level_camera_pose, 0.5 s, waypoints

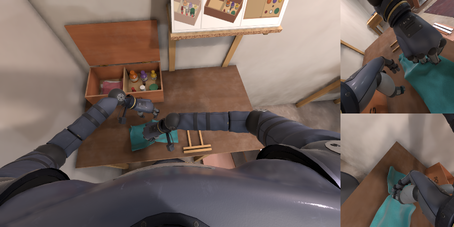R -95 732 183, -2 100 0, -100 -2 -7, 0, tips 14 36 125, 24 48 125, 7 49 127, -10 43 56, -22 42 51. L -117 709 303, 2 100 0, -100 2 -8, 46, tips 15 -16 124, 24 -77 125, 6 -78 125, -10 -40 66, -22 -40 59. Base. Head -6 66. Camera 783, 0 91 41, 100 0 0
R476683296498600500400498493000t500500500i500500500m500500500r500500500l500500500 L471677326502600500400502492046t500500500i500500500m500500500r500500500l500500500 B500500500 E500500

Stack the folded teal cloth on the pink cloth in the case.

Rt502516495i499496498m499492496 L474682319501600495400501490046
